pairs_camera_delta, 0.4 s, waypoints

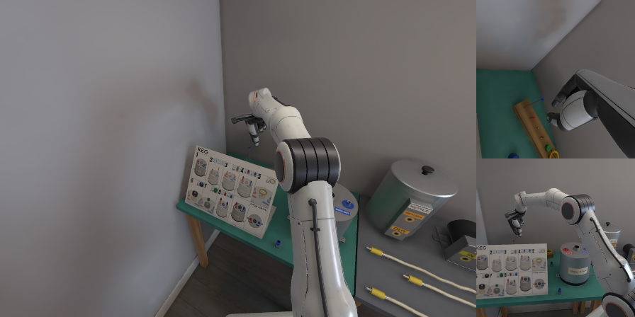R 86 -90 972, 19 76 63, -20 -60 78, 6, tips 21 46 177, 22 86 178, 9 62 106, -14 57 94, -30 55 85. Base. Camera 787, 0 -79 -61

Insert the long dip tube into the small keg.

position x=-20 y=+3 z=+32 rotation rx=+0.9 ry=-0.1 rz=-0.5 thumb thumb_x=+0 thumb_y=-1 thumb_z=+1 index index_x=+0 index_y=+0 index_z=+0 middle middle_x=+0 middle_y=-1 middle_z=-1 ring ring_x=+0 ring_y=+0 ring_z=+0 little little_x=+0 little_y=+0 little_z=+0 | base forward=+0 left=+0 turn_left=+0.0
